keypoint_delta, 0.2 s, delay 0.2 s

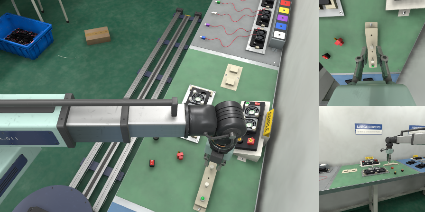R 160 733 346, 0 100 0, 93 0 -37, 24. Base. Camera 796, 0 79 61, 100 0 0

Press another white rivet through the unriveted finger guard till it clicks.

R500519500 B500500500
